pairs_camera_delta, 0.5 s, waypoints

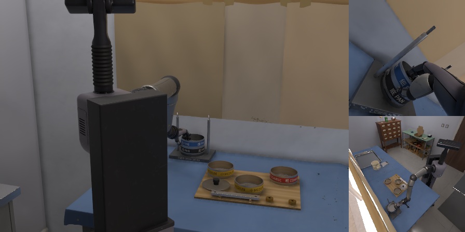R 42 133 2175, 26 76 59, 56 -62 55, 22, tips 13 22 104, 17 57 105, 3 57 105, -11 58 102. Base. Camera 800, 0 -96 -27

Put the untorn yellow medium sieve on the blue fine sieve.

position x=+9 y=-34 z=-34 rotation rx=-0.2 ry=+0.2 rz=-0.1 grip=+2 thumb thumb_x=+0 thumb_y=-1 thumb_z=+0 index index_x=+1 index_y=+1 index_z=+0 middle middle_x=+0 middle_y=+1 middle_z=+0 ring ring_x=+0 ring_y=+0 ring_z=+0 | base forward=+0 left=+0 turn_left=+0.0
